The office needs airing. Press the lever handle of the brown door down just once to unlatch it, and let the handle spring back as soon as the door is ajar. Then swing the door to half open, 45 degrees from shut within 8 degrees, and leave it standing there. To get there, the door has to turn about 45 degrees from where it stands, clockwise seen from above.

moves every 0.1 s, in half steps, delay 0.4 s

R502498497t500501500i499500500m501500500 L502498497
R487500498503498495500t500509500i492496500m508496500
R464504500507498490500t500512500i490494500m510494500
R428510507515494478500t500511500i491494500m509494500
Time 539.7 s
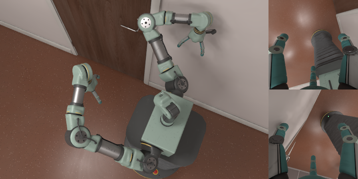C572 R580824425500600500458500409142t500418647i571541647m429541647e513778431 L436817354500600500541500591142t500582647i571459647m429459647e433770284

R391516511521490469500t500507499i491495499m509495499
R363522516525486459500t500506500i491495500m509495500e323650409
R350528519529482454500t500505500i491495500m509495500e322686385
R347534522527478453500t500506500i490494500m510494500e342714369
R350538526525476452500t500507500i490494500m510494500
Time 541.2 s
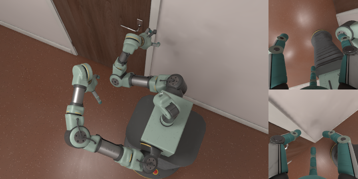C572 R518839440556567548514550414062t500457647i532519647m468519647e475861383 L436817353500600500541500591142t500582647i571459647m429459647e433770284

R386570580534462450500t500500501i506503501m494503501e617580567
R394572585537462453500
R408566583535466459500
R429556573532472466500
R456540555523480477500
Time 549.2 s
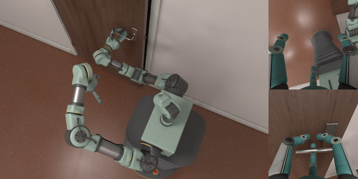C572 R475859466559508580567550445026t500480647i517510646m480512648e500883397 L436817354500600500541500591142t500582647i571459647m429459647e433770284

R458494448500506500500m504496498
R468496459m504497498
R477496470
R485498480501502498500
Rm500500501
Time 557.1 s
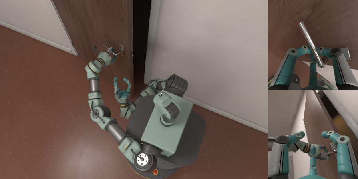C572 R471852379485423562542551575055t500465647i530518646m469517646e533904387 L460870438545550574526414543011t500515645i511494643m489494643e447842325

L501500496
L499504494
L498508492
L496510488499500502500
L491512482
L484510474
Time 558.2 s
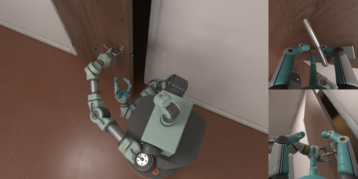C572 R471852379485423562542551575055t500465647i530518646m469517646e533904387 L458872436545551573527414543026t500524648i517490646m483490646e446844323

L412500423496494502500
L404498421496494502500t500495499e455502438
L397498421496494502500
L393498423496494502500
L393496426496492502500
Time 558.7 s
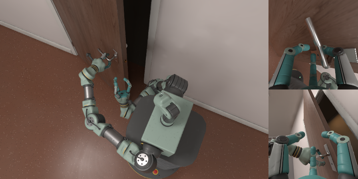C572 R471852379485423562542551575055t500465647i530518646m469517646e533904387 L446872425542553574527415546024t500521646i517490646m483490646e437845313

L391496429496492502500
L393496433496494502500t500499500
L398496441496494502500t500500501
L403496447496494502500t500501500
L415494455t500501500
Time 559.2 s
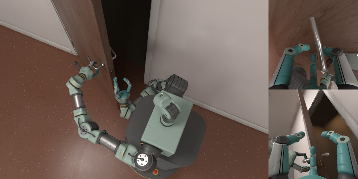C572 R471852379485423562542551575055t500465647i530518646m469517646e533904387 L426873412538555574526417549022t500517646i517490646m483490646e430844302

L425494461496496502500t500502500
L438494467497496501500
L447494474
L460496480497498501500
L470496484499498502500
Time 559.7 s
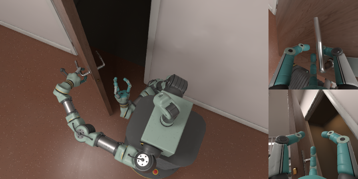C572 R471852379485423562542551575055t500465647i530518646m469517646e533904387 L408873402534558574525418552023t500519646i517490646m483490646e427839300

hold
L494498491
L494498491
L492496490
L494496491
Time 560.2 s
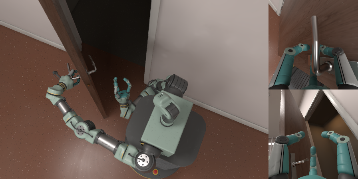C572 R471852379485423562542551575055t500465647i530518646m469517646e533904387 L399872399533559574524419553024t500520647i517490646m483490646e428834304

hold
hold
hold
hold
hold
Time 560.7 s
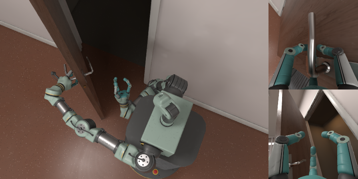C572 R471852379485423562542551575055t500465647i530518646m469517646e533904387 L397872398533559574525419553024t500520646i517490646m483490646e429833306

hold
L505492489t500505500i504497500m496498500
L502488482t500513500i511493500m489493500
L498484474t500521500i518490500m482490500
L495480468t500518500i516491500m484491500
L493476464
L491472460
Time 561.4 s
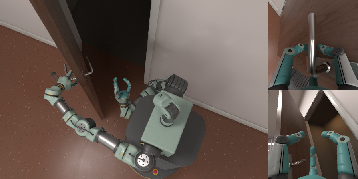C572 R471852379485423562542551575055t500465647i530518646m469517646e533904387 L397872397533559574525419554034t500525646i521488646m479488646e428833305

L490468454i502499500
L487464448
L482458437
L479450428
L475442416
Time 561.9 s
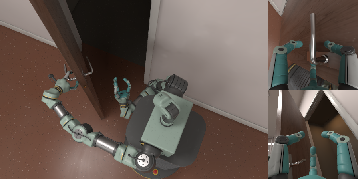C572 R471852379485423562542551575055t500465647i530518646m469517646e533904387 L394868392533559574525419554070t500543647i537479646m463479646e424833297

L474438410
L474444417
L481454432
L489470456
hold
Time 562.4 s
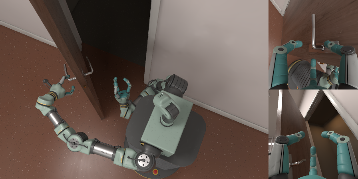C572 R471852379485423562542551575055t500465647i530518646m469517646e533904387 L390860378532559574525419554070t500543647i537479646m463479646e419830283

L501490491
hold
hold
hold
hold
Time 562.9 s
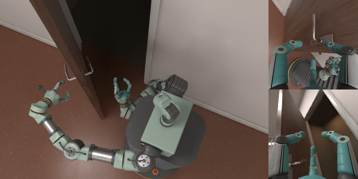C572 R471852378485423562542551575055t500465647i530518646m469517646e533904387 L386854370533559574525419553070t500543647i537479646m463479646e417827277

hold
hold
L506498502
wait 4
L504496498
hold
hold
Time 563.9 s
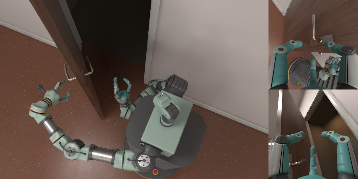C572 R471852379485423562542551575055t500465647i530518646m469517646e533904387 L387854370533559574525419553070t500543647i537479646m463479646e417827277

hold
hold
hold
hold
hold
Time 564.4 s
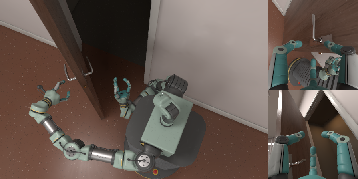C572 R471852379485423562542551575055t500465647i530518646m469517646e533904387 L387854370533559574525419553070t500543647i537479646m463479646e417827277

hold
hold
hold
hold
hold
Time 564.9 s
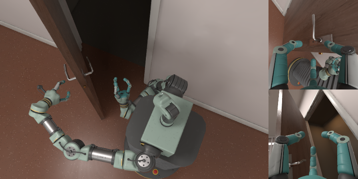C572 R471852379485423562542551575055t500465647i530518646m469517646e533904387 L387854370533559574525419553070t500543647i537479646m463479646e417827277

done
